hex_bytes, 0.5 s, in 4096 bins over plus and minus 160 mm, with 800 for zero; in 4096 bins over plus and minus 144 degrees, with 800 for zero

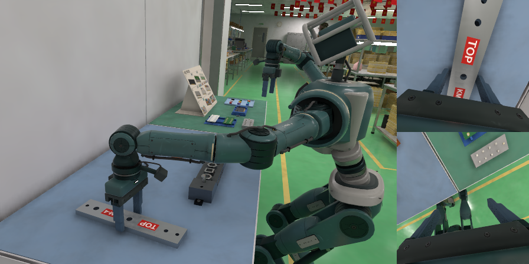R 344 231 1289, 0 100 0, 50 0 87, 110. L -152 440 582, 1 100 -1, -37 -1 -93, 65. Base. Camera 458, 2 33 94, 100 -5 0

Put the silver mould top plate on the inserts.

8008008008008008000008008027BC800800800952800800800
